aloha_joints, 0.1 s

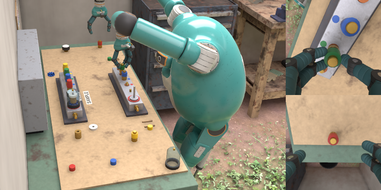R joints 120 97 -119 81 112 -76 -14, 452 -549 120, 0 0 -100, 97 25 0, 90, tips 0 -54 146, 12 53 147, -12 53 147. L joints 128 21 -92 96 -68 71 131, 344 -115 111, 0 0 -100, 82 57 0, 18, tips 0 19 145, 12 -17 146, -12 -16 146. Torso joints 457. Base. Camera 444 1580 973, -11 -85 -52, -99 10 5
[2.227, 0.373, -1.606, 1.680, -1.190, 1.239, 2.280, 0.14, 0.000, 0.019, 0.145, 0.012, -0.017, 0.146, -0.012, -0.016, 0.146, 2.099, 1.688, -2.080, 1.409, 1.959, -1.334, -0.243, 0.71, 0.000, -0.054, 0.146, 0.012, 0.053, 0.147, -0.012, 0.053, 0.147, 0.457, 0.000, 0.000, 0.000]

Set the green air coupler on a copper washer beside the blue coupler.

[2.219, 0.368, -1.614, 1.682, -1.199, 1.229, 2.285, 0.02, 0.000, 0.009, 0.141, 0.012, -0.009, 0.143, -0.012, -0.008, 0.144, 2.099, 1.688, -2.081, 1.409, 1.959, -1.334, -0.243, 0.71, 0.000, -0.054, 0.146, 0.012, 0.053, 0.147, -0.012, 0.053, 0.147, 0.457, 0.000, 0.000, 0.000]
